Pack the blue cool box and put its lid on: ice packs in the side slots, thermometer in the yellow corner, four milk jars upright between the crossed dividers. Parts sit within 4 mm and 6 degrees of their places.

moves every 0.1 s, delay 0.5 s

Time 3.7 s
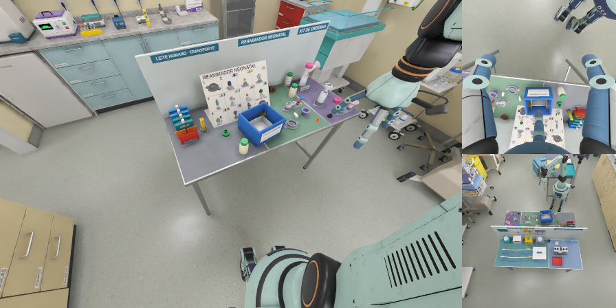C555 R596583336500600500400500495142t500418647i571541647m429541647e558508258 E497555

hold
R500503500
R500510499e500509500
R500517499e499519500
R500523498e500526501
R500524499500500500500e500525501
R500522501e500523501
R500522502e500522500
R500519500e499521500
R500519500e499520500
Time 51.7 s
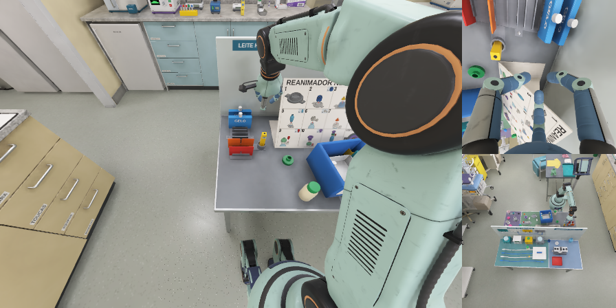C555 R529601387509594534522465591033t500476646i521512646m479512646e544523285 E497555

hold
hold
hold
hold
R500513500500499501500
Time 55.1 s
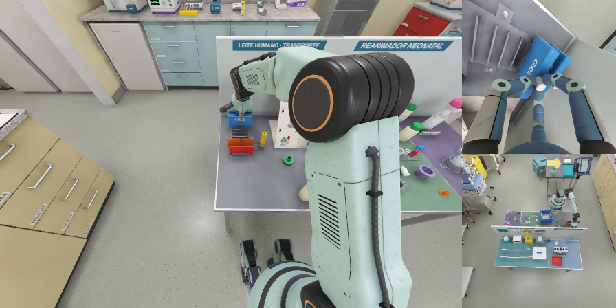C555 R511620396500592540500460592012t500486645i513507645m487506646e538531294 E497555

R539456480500498502500i481491488
R546467477
R551477474499498501500
R553488472499498502500
R556496471499498502500
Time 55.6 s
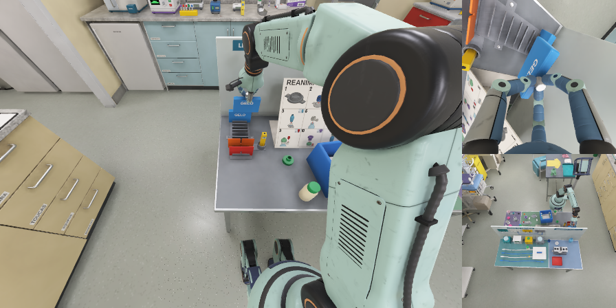C555 R521592391497591541499459591012t500486645i513506645m488506645e545521282 E497555

R556502471500498501500
R557504471500498501500
R556505471499498501500
R556506472499497501500
R556506472499497502500
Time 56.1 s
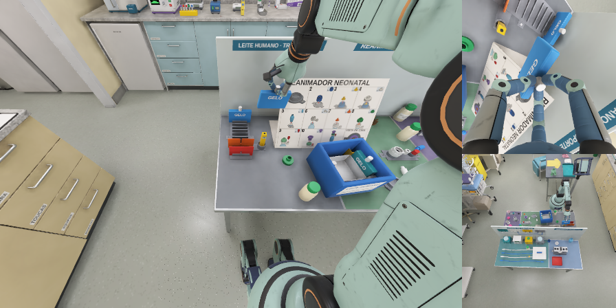C555 R548581377492591540497460591012t500486645i513506645m488506645e553512266 E497555

R556505472
R556506471500498501500
R556506471500498501500
R555507472499498501500
R549508475499498501500
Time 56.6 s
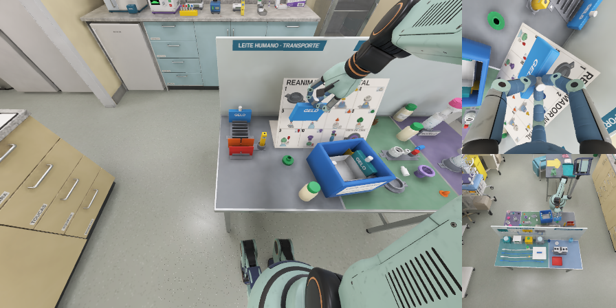C555 R579584362487591540494459591012t500486645i513506645m488506645e557509258 E497555

R537511482500498501500
R524514488
R511509495
R503503498
hold
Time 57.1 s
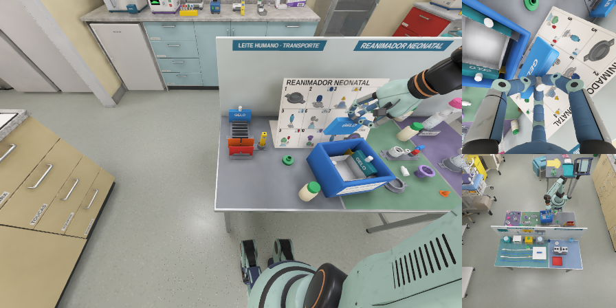C555 R609588347482590539492459591012t500486645i513506645m488506645e563510260 E497555

hold
R496509499500502500500i481492488m519492488
R494520498500503500500
R495527501500503500500
R497529505
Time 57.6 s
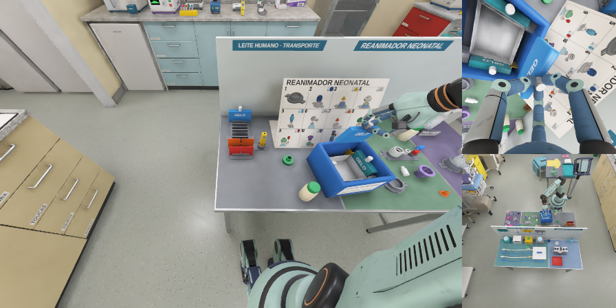C555 R615592344482590539491459591012t500486645i513506645m488506645e566511261 E497555

R499525505
R500518502
R501511501
R503507501
R505504501
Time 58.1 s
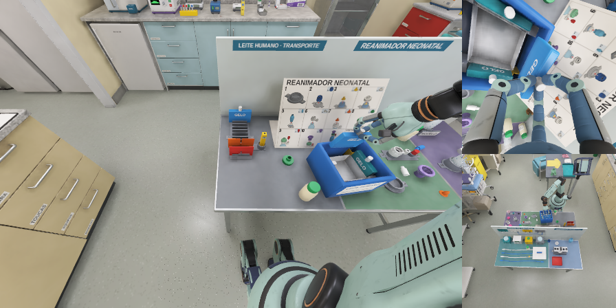C555 R613602345483590540495459591012t500486645i513507645m488506645e567512263 E497555

R506502501
R505502500
R503504500501500500500
R501507500
R500509500500500499500
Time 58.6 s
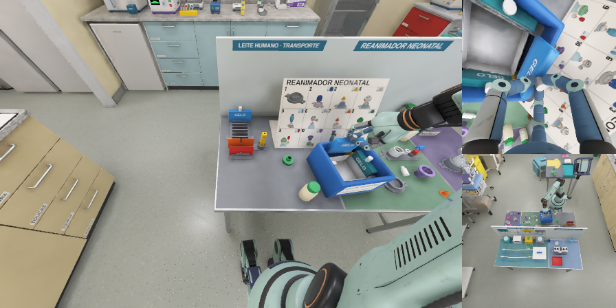C555 R614609345483590539495459591012t500487645i513507645m488507645e569513266 E497555

R497509500501500497500
R495509500501500495500
R492508499502500493500
R491510499503500492500
R492513499505500493500
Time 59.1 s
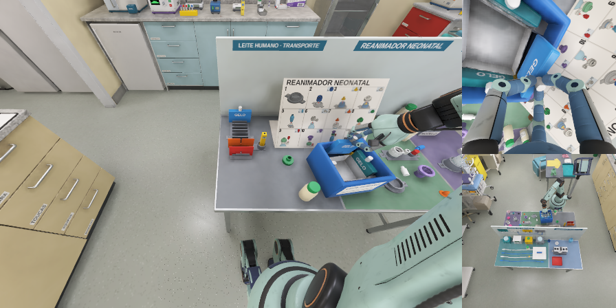C555 R616612345483590540494459591012t500487645i513507645m487507645e571514267 E497555

R494516499505500496500
R497516499504500498500i480492488m521492488
R499514500504500499500
R499508501
hold
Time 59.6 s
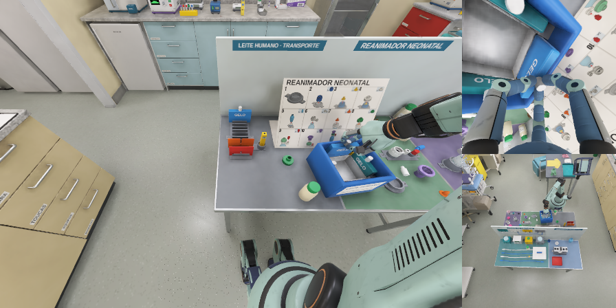C555 R612617345493590543490457589012t500487644i513507645m487507645e567512265 E497555

hold
Rt500510495m521491487
Rt500508496i484494491m516493490
R500501501t500503499i494498498m506498498
Rt500499500i501501500m499501500
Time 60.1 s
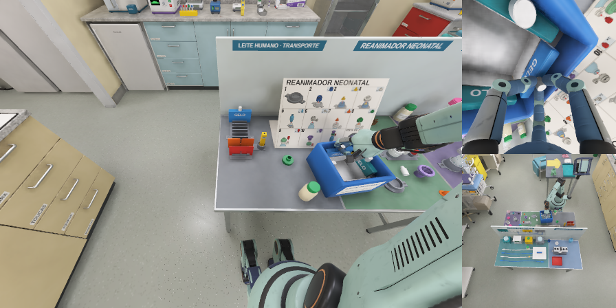C555 R611623344496588548488452587012t500488644i513507645m487507646e567513266 E497555

R500501500t500498500i502501500m498501500
R500499499
R500496498
R500493498
R500489497
R500485498t500495501i504503500m496503500
R499479500t500492501i505503500m495504500
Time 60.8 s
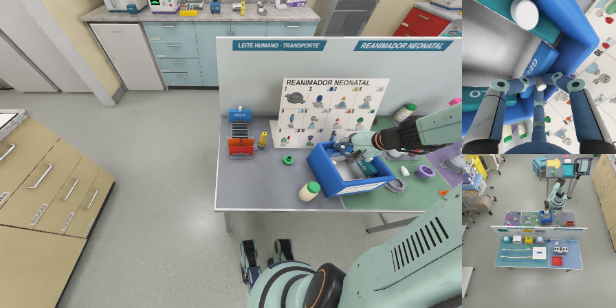C555 R611623344496588548488452587017t500486644i515508646m485508646e567513266 E497555

R495474502t500492501m495503500
R484470510499501501500t500495501i503502501
R471469519
R460474527499501500500
R452477532498502500500
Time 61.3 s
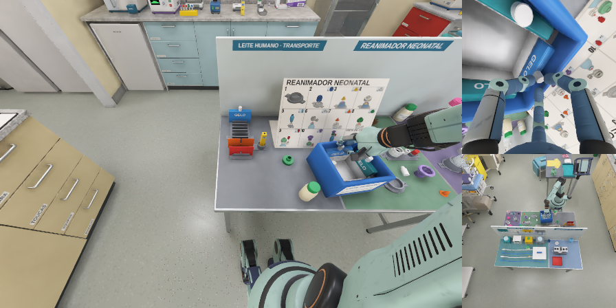C555 R611616343496587548488452587024t500481645i518510646m482510646e564511262 E497555

R450478533
R450478534499502501500
R450478534
R449479534499502501500t500499500
R450479533499502501500
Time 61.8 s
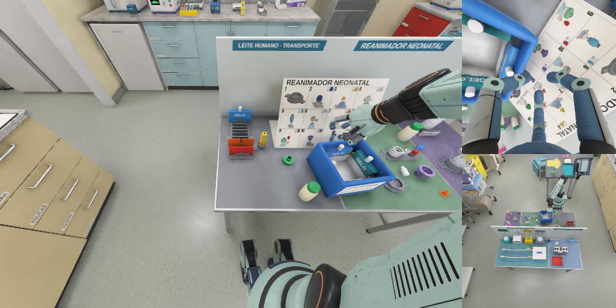C555 R595601354497589546490454588032t500476646i521512646m479512646e557509257 E497555

R450478534499502501500
R450478534500502501500
R449480534500502501500
R450486533
R452495533499501501500
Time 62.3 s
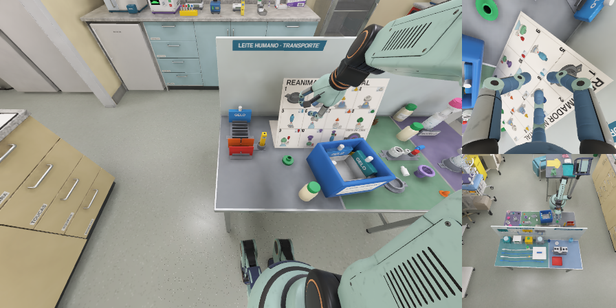C555 R567589372498590544493456589032t500476646i521512647m479512646e555510261 E497555

R454513531499502501500
R458531529
R459540528500501501500
R461542526500501501500
R464543524500501500500
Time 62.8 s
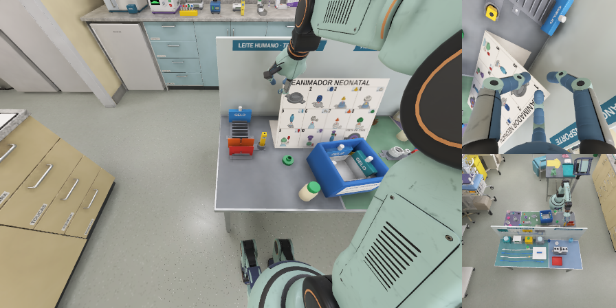C555 R540581390499591542496458590032t500476646i521512647m479512646e550517277 E497555

R468541521500501500500
R477536515500501501500
R488527509500501501500
R496514503
R499504501
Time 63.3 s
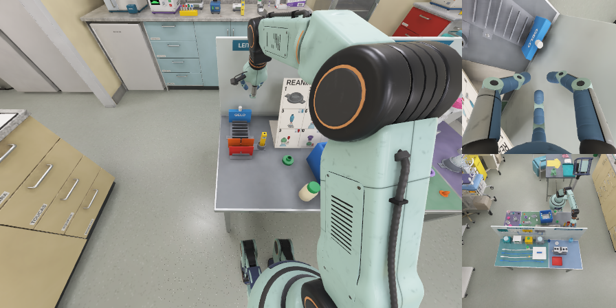C555 R518601404500591541499459591032t500476646i521512647m479512646e541531295 E497555

hold
hold
R500514498500499499500
R500527497
R500530498
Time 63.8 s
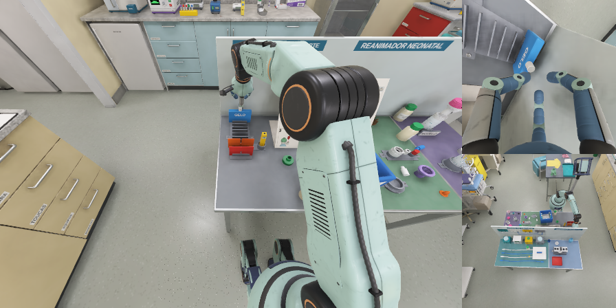C555 R511613408500591541501459591032t500476646i521512647m479512646e537539301 E497555

R500526499
R500515499
hold
hold
Rt500505500i495497500m505498500
Rt500511500i491495500m509495500
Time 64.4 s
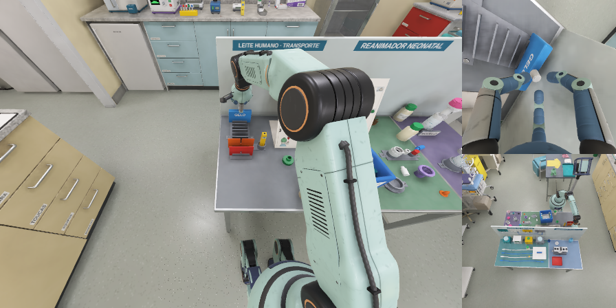C555 R511623408500591541500459591032t500476646i521512647m479512646e536541303 E497555

Rt500504501i499499500m502499500
Rt500504499i492496497m507496497
Rt500510495i485491492m515491492
Rt500516492i478488487m522487488
Rt500514493m521489488
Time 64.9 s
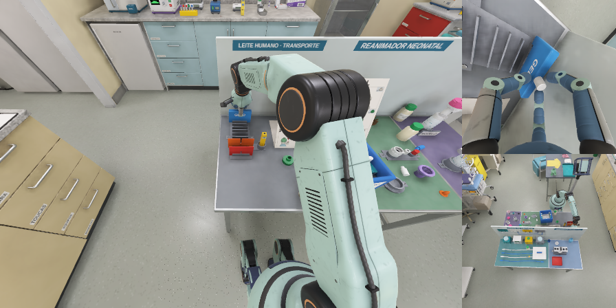C555 R511626407500591541500459591023t500481646i517510647m483510647e536541303 E497555

Ri480491488m520491488
hold
Rm520491488
hold
hold
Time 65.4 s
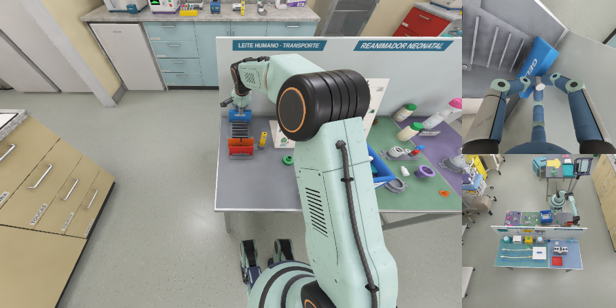C555 R511626407500591541500459591012t500487645i513505645m487506645e536541303 E497555

R500487500
R501471500
R503455497499504502500
R507445493498510504500
R515441486495518506500
R523443479493526508500
R531453471492531509500t500512494i479492488m521491488
R537464466491534508500
R543477461491537508500
